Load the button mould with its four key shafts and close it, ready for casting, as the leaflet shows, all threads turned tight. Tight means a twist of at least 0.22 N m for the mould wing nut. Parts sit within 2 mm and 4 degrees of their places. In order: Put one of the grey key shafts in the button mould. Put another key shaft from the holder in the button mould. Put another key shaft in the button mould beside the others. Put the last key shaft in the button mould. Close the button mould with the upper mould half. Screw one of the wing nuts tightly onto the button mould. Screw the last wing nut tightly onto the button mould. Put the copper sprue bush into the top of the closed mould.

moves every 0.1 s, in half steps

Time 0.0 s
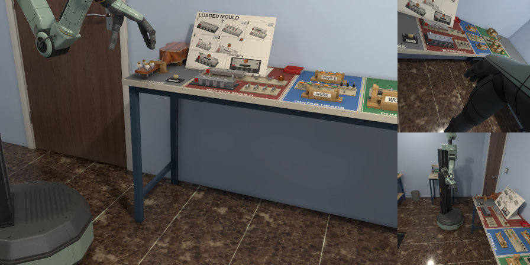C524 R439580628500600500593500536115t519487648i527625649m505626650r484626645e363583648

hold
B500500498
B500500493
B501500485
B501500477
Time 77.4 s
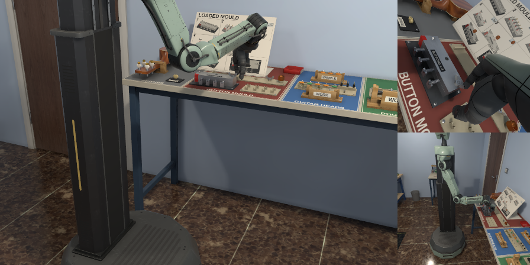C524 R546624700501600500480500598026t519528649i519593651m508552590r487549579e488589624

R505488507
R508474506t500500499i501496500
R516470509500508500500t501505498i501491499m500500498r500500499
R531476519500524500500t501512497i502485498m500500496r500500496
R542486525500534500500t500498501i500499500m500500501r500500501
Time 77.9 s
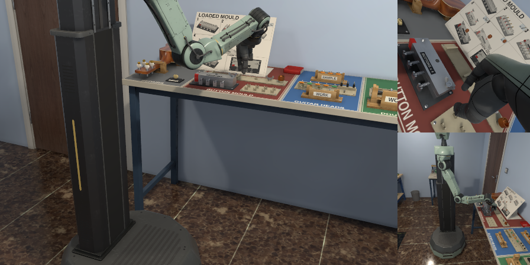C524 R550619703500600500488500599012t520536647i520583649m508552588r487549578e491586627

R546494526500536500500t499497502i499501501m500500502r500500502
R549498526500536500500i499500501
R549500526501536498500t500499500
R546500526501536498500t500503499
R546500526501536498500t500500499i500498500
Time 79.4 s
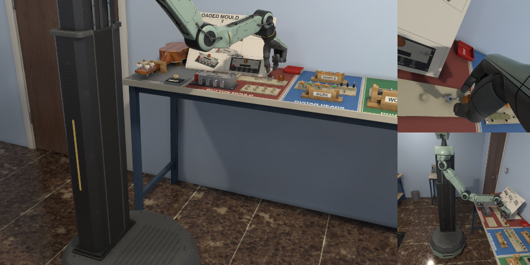C524 R585624722499600500574500568014t519533648i520580650m508552589r487549580e501574642

R500518500
R498508499
hold
hold
R496512507
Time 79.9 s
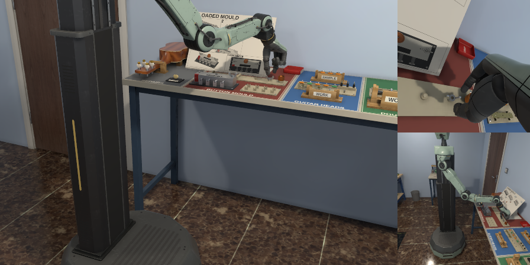C524 R585627722500600501574500567014t519533648i520580650m508552589r487549580e501575642

R494524513
R494530513
R496530507498498499500
R499524502
R500514500
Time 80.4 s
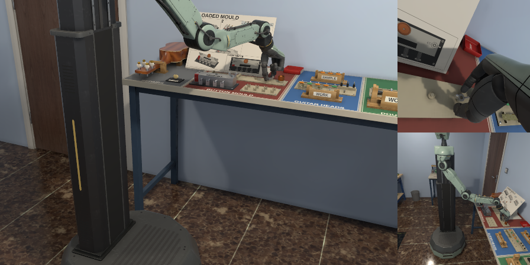C524 R584634725500600500573500568014t519533648i520580650m508552589r487549580e501574644

R500508500
hold
hold
hold
Rt500503500i500496500
Rt500504500i500495500
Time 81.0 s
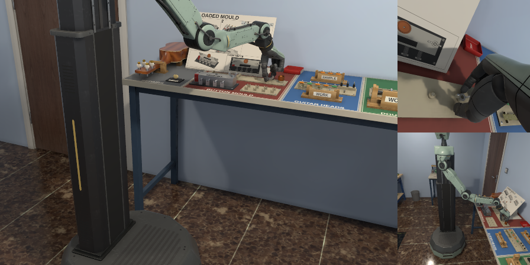C524 R584635725500600500573500568012t519534648i520578650m508552589r487549580e501574644

Rt500504500i500495500
Rt500504500i501495500
Rt500504500i501495500
Ri501495500
Rt500504500i500495500
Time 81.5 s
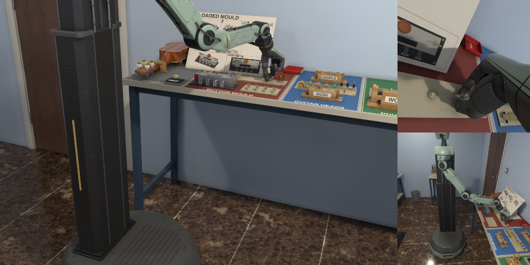C524 R584635725500600500573500568004t519539649i521572651m508552589r487549580e501574644

Rt500499500i500498500
Rt501506498i501492497m500500499r500500499
Rt501513496i502485495m500500496r500500496
Rt502519494i503481493
Rm500500496r500500496
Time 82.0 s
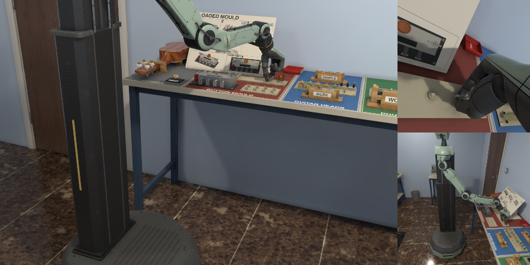C524 R584635725500600500573500568001t519541648i521570650m508552586r487549576e501574644

R498490499t502518494i503481493m500500496r500500497
R498476499m500500496r500500497
R498456499m500500496r500500497
R498438499500498500500m500500496r500501497
R482436500500490500500
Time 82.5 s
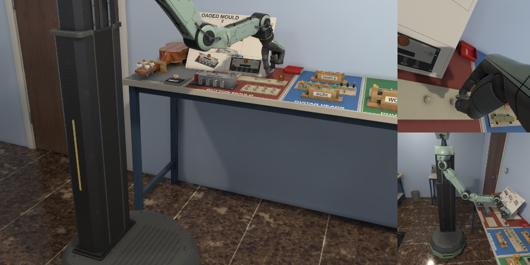C524 R583624725501600500572499569001t519541648i521570650m508553580r487549571e501574643

R453452500499476502500m500500497r500501497
R428472499499466502500
R415490498499464502500m500501497r500501497
R409500499499462502500
R408502500500462503500
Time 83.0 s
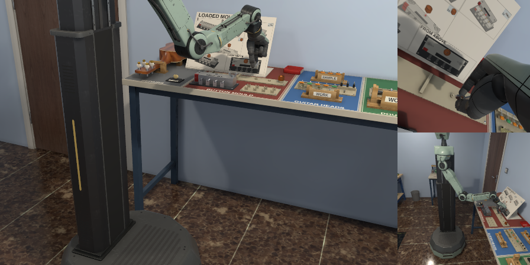C524 R562619724501600499547500588002t519541648i521570650m508554576r487551568e493581639

R409502499500464503500
R409504499500464503500
R408504500500462503500
R409502499499462502500
R409502499499462502500
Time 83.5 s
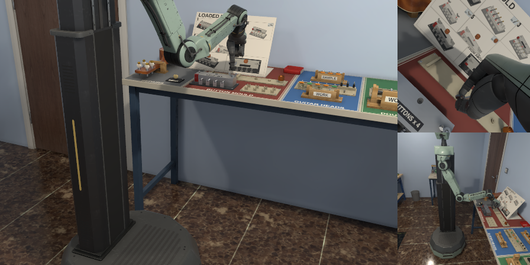C524 R538619724501600500514500599002t519541648i521570650m508554576r487551568e483587633

R411504500500462503500
R409504499500464503500
R409502499500464503500
R412502499499466502500
R416502500499474502500
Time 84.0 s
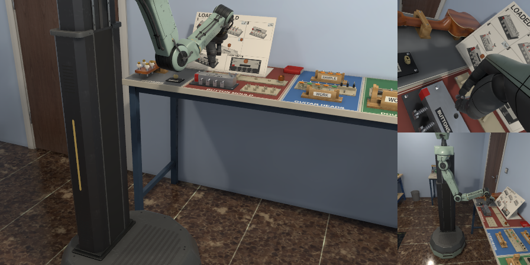C524 R514619724501600500482500598002t519541648i521570650m508554576r487551568e475591631

R426506500500484503500
R443512499
R462518499
R482518500
R496516499
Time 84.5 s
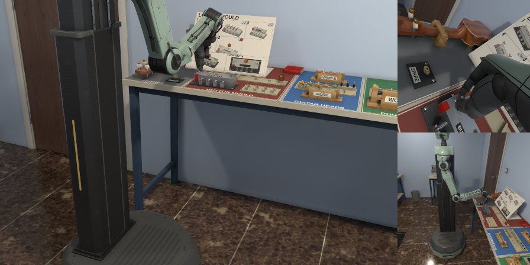C524 R502623723500600500478500597002t519541648i521570650m508554576r487551568e469593627

R500508500
hold
hold
R500500500500504500500
R499502502500508500500
R497504500
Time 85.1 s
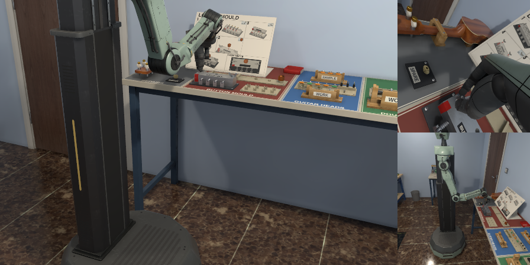C524 R502624723500600500481500598002t519541648i521570650m508554576r487551568e469593626

R498506499
R500508500
R500508500
hold
hold
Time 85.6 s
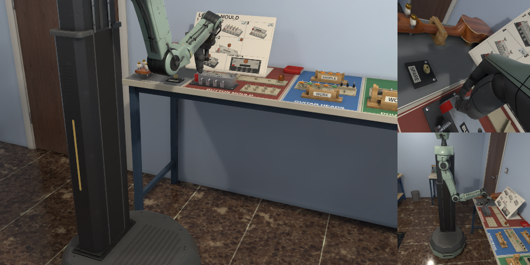C524 R502626723500600500481500598002t519541648i521570650m508554576r487551568e468594626

hold
Rt502509498i502491497
Rt500499500i500499500
Ri500501500
hold
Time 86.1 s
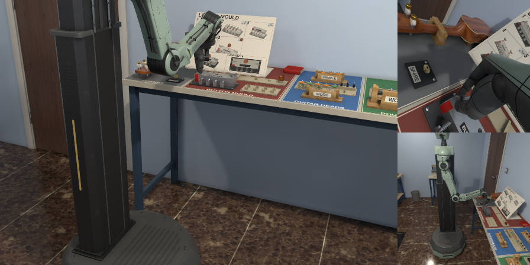C524 R502626723500600500481500598004t519539649i521571651m508554576r487551568e468594626

Rt500500499i500501500
Rt500499500i500501500
Rt500495500i499505500m500500501r500500501
Rt500491500i498511499m500500502r500498506
Rt501489500i498515499m500499508r500499506
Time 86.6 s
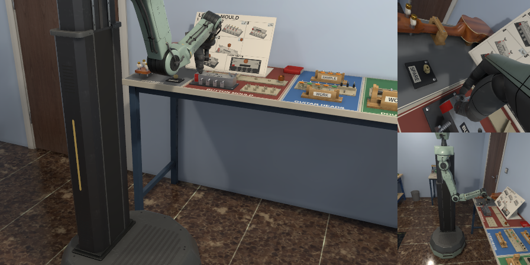C524 R502626723500600500481500598012t519534648i521576650m508554577r487550569e468594626

Rt501493500i499510499m500499506r500499507
Ri499504500m500497506r500499506
Rm500498505r500499505
hold
Ri500499500r500500502
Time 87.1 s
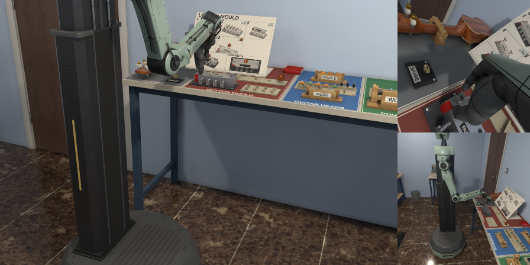C524 R502626723500600500481500598022t520527648i519586650m508550586r487548579e468594626

Rm500501502
R500498500
R500494500
R500492500m500501502
R503490497
R508488491
